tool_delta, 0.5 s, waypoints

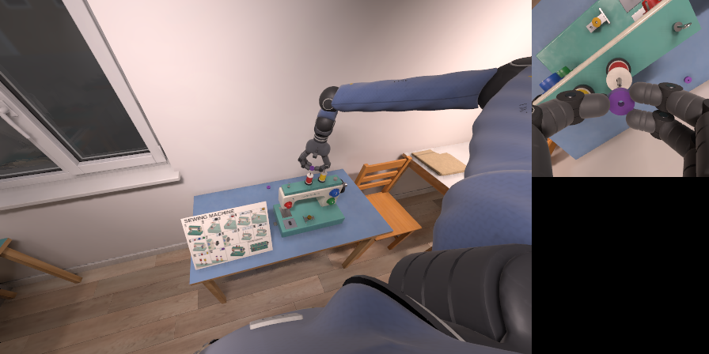R 237 624 681, -3 100 1, -90 -3 43, 17, tips 0 -22 158, 15 18 160, -15 17 160. Base. Head -20 45. Camera 1745, 0 71 70, 100 0 0

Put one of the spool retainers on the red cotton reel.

R508498519500500500485t500504499i500494497m500495497 B500501500
